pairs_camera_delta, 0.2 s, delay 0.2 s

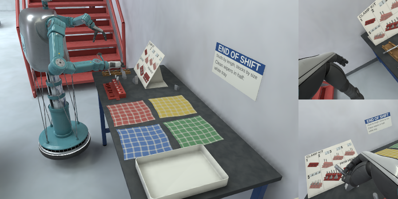R -218 -265 1816, 31 -4 95, 95 3 -31, 8, tips 15 35 124, 21 58 125, 4 58 125. L -452 -541 2141, -2 87 49, -84 25 -49, 96, tips 15 12 123, 21 -106 124, 4 -106 125. Base. Camera 834, 2 -87 -49

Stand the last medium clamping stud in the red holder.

R: position x=-3 y=+22 z=-42 rotation rx=+11.5 ry=+4.6 rz=+1.5 grip=-8 thumb thumb_x=+1 thumb_y=+8 thumb_z=-2 index index_x=+0 index_y=-5 index_z=-2 middle middle_x=+0 middle_y=-2 middle_z=-1 | L: position x=+0 y=+0 z=+0
